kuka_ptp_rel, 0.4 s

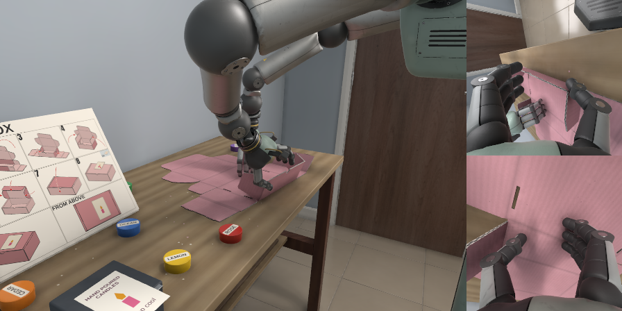R joints 79 -3 -127 49 -54 14 30, 596 -39 20, 0 1 -100, -50 87 1, 60, tips 0 -39 145, 23 38 146, 0 38 146, -23 38 146. L joints 57 55 -92 105 -39 13 34, 402 94 94, -10 -72 -69, 9 69 -72, 72, tips 0 47 145, 23 -43 147, 0 -43 147, -23 -43 147. Torso joints 846. Base. Camera -56 865 423, 59 -75 -30, -78 -63 2

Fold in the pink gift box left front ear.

R: PTP_REL {A1 -0.15, A2 -0.15, A3 -0.09, A4 -0.33, A5 0.04, A6 0.10, A7 -0.08}
R: GRIP(66.5)
R: SET_thumb({thumb_x 0.0, thumb_y -1.2, thumb_z 0.6})
R: SET_index({index_x 0.0, index_y 1.3, index_z 0.7})
L: PTP_REL {A1 1.95, A2 -0.78, A3 1.07, A4 -2.71, A5 -2.30, A6 2.63, A7 0.08}
L: GRIP(69.6)
L: SET_thumb({thumb_x 0.0, thumb_y 2.7, thumb_z 0.1})
L: SET_index({index_x 0.0, index_y -1.2, index_z 0.0})
L: SET_middle({middle_x 0.0, middle_y -3.7, middle_z 0.0})
L: SET_ring({ring_x 0.0, ring_y -2.4, ring_z 0.0})
